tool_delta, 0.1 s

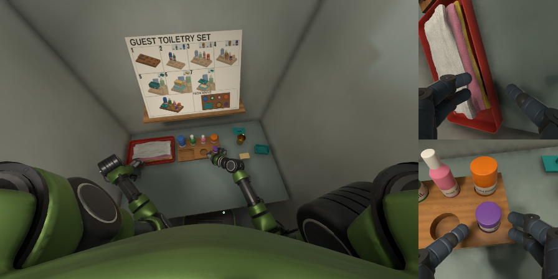R 46 836 385, -6 70 71, 99 -2 11, 51, tips 0 -34 145, 12 33 147, -12 33 146. L -415 817 264, 15 85 51, -24 53 -82, 43, tips 0 31 146, 12 -29 146, -12 -30 147. Base. Head 0 60. Camera 1711, 0 87 50, 100 0 0

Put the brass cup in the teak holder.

R505508483500500500506t500497500i500503500m500503500 L500500500500500500501t500500500i500500500m500499500 B500500500 E501500
